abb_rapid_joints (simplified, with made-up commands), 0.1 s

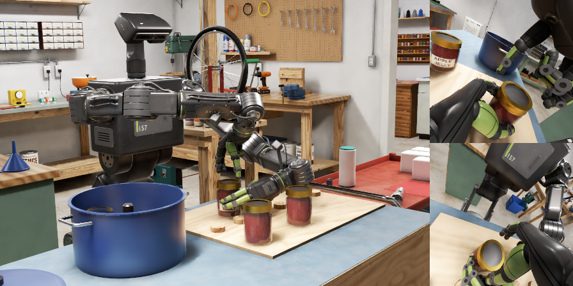R joints 97 10 -99 62 134 -98 -109, 452 -15 1020, 0 0 -100, -95 32 0, 84, tips 15 -3 125, 24 97 126, 6 96 125, -9 40 66, -21 39 59. L joints 57 7 -45 42 109 -96 -22, 455 -14 936, -85 -30 -44, -34 94 0, 65, tips 15 -8 125, 23 -88 126, 6 -88 125, -10 -43 56, -22 -42 50. Torso joints 444. Base. Camera 1516 -1179 1383, -68 71 -17, 72 69 -3
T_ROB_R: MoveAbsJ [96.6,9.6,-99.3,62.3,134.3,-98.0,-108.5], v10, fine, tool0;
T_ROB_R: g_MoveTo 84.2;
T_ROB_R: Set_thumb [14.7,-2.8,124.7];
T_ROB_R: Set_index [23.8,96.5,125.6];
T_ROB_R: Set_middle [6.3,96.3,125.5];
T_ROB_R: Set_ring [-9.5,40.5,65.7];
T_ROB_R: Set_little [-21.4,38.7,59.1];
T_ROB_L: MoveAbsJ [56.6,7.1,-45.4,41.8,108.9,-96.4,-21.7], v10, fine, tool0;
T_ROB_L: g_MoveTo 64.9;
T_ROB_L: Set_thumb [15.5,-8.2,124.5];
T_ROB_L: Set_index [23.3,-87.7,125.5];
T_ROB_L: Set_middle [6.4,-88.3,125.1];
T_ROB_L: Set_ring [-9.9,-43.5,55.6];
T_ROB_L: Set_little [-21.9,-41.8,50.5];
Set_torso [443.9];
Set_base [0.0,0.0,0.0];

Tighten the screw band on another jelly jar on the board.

T_ROB_R: MoveAbsJ [95.5,10.1,-100.2,63.3,133.2,-96.6,-108.9], v100, fine, tool0;
T_ROB_R: g_MoveTo 86.5;
T_ROB_R: Set_thumb [14.7,-4.1,124.7];
T_ROB_R: Set_index [23.8,97.6,125.5];
T_ROB_R: Set_middle [6.2,97.7,125.4];
T_ROB_R: Set_ring [-9.5,40.0,64.9];
T_ROB_R: Set_little [-21.2,38.7,59.1];
T_ROB_L: MoveAbsJ [56.7,7.0,-45.4,41.6,108.9,-96.4,-21.7], v10, fine, tool0;
T_ROB_L: g_MoveTo 50.1;
T_ROB_L: Set_thumb [19.0,-49.7,114.4];
T_ROB_L: Set_index [22.3,-66.1,123.5];
T_ROB_L: Set_middle [6.0,-66.9,120.5];
T_ROB_L: Set_ring [-10.0,-42.9,55.8];
T_ROB_L: Set_little [-21.5,-41.8,50.5];
Set_base [0.1,0.0,0.0];
